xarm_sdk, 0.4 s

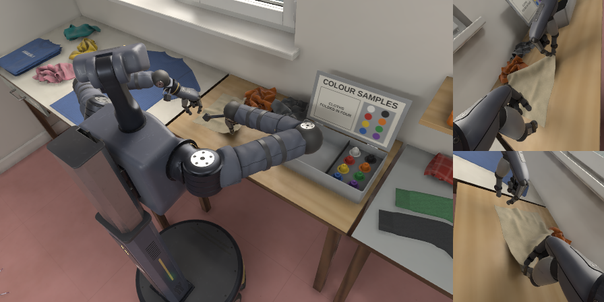R 457 8 47, 0 0 -100, 74 67 0, 0, tips 15 41 123, 16 55 124, 7 45 63, -10 43 56, -22 42 51. L 454 220 58, -1 0 -100, -72 69 0, 11, tips 15 -28 124, 16 -65 125, 6 -43 74, -10 -40 66, -21 -39 60. Base. Camera -259 -649 1006, 47 47 -75, 61 -79 -11
right.set_servo_cartesian([457.0, 7.8, 47.3, -179.8, 0.1, 132.4])
right.set_gripper_position(0)
right.move_thumb(15.3, 41.4, 122.7)
right.move_index(16.4, 54.6, 124.0)
right.move_middle(6.6, 45.5, 62.6)
right.move_ring(-9.9, 43.0, 55.7)
right.move_little(-21.9, 41.6, 50.9)
left.set_servo_cartesian([454.3, 220.3, 57.5, 179.8, -0.4, -133.7])
left.set_gripper_position(101)
left.move_thumb(15.1, -28.0, 124.0)
left.move_index(15.7, -65.5, 125.3)
left.move_middle(6.3, -43.4, 73.9)
left.move_ring(-9.7, -40.1, 65.9)
left.move_little(-21.3, -38.9, 59.6)
base.move(0.0, 0.0, 0.0)

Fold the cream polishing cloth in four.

right.set_servo_cartesian([456.9, 7.8, 47.4, -179.8, 0.1, 132.4])
right.move_thumb(18.7, 63.8, 112.4)
right.move_index(21.1, 32.3, 112.7)
right.move_middle(6.6, 44.7, 63.2)
right.move_ring(-10.0, 43.2, 55.6)
right.move_little(-21.5, 41.6, 50.8)
left.set_servo_cartesian([454.7, 219.6, 47.8, 179.9, -0.4, -133.7])
left.set_gripper_position(111)
left.move_thumb(15.3, -27.4, 124.3)
left.move_index(15.6, -66.6, 125.5)
left.move_middle(6.1, -43.7, 73.2)
left.move_ring(-9.8, -40.2, 65.2)
left.move_little(-21.1, -38.3, 59.5)
